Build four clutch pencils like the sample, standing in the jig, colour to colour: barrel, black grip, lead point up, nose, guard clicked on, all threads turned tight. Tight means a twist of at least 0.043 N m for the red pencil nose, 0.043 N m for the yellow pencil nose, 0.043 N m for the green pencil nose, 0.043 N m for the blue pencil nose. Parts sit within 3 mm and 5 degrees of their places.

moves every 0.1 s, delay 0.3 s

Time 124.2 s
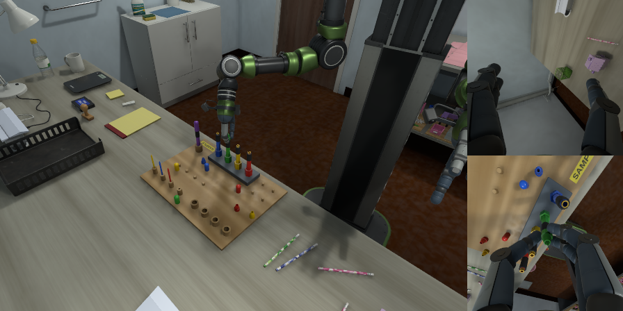C541 R494657459502600501528498596007t500487645i512512646m488512647e579596498 L593593337449551431531586541126t500575645i512426647m488426647e659596427

R500499500500519502500t500499500i500501500m500501500
R500499500500489501500t500498500i500502500m500502500
R501499501500464500500t500497500i500503500m500503500
R501499501499446500500t500496500i500505500m500504500
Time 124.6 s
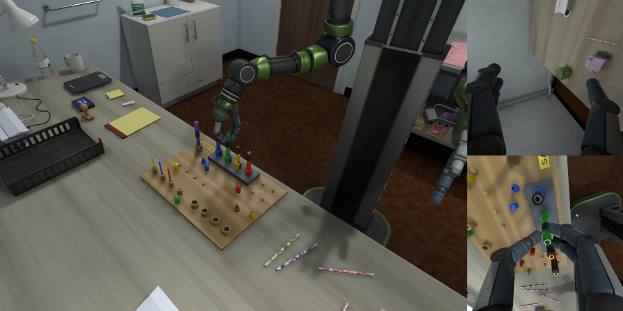C541 R494657459501600500580499560008t500487645i512512646m488513647e587595502 L593593337449551431531586541126t500575645i512426647m488426647e659596427

R501499501499435499500t500496500m500505500
R500499500499429499500m500503500
R500499500499426499500
R500499500498425499500t500499500
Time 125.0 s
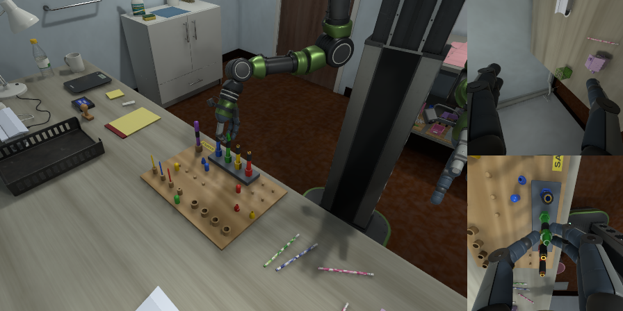C541 R494657459501600501550499587015t500483645i512516646m488516647e585595501 L593593337449551431531586541126t500575645i512426647m488426647e659596427

R500498500498425499500
R500498501499435499500t500505500i500495500m500494499
R501498501500458499500
R501499501500491499500t500505500i500495500m500494500
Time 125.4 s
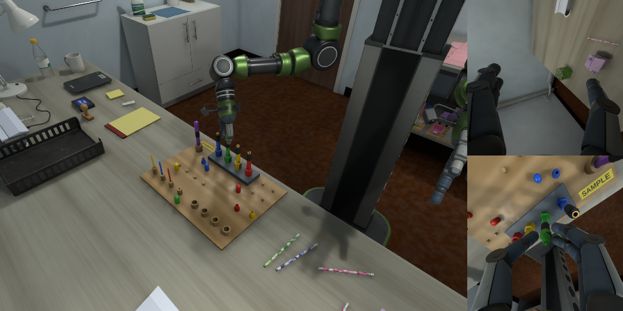C541 R494658459500600501467499594019t500481645i512518646m488518647e574596497 L593593337449551431531586541126t500575645i512426647m488426647e659596427

R501500501501528499500t500505500i500495500m500495500
R501500501501556500500t500500499i500495500m500501500
R501500500501571500500i500495500
R501500500500576501500t500503499i500499500m500496499
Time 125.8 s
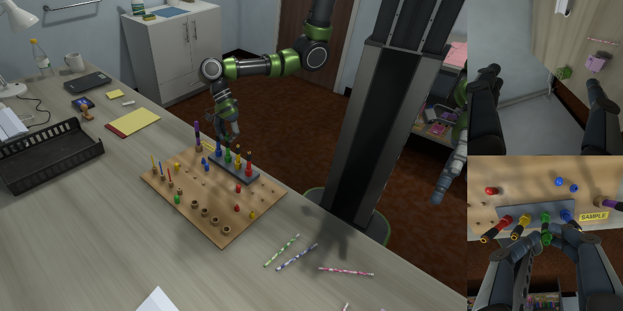C541 R494657459500600500431500573010t500486646i512513647m488513647e564595494 L592593337449551431531586541126t500575645i512426647m488426647e659596427

R501500500500577501500t500508498i500498498m500493498
R501500500500574502500t500510497i500497498m500492498
R500499500500568502500i500496498m500494498
R500499500500562503500t500506498
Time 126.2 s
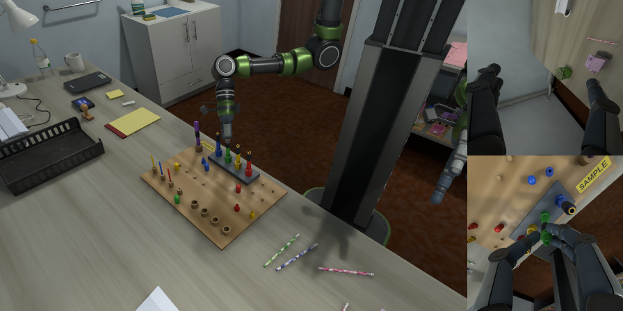C541 R494657459502600501504499600009t500486645i512510647m488513647e575596497 L593592337449551431531586541126t500575645i512426647m488426647e659596427

R499499500500544503500t500502499i500498499m500498499
R500499500500522502500t500499500i500501500m500501500
R500499500500491501500t500498500i500502500m500502500
R501499501500466500500t500497500i500503500m500503500
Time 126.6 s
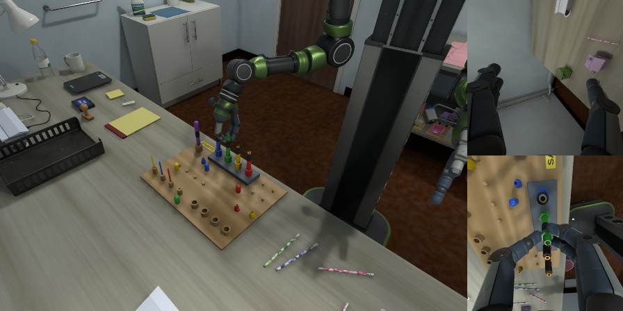C541 R494658459502600501574498567007t500487645i512511646m488512647e586595501 L593593337449551431531586541126t500575645i512426647m488426647e659596427

R501499501499447500500t500496500i500504500m500504500
R501499500499436499500t500496500i500505500m500504500
R500499500499429499500
R500499500499426499500i500503500
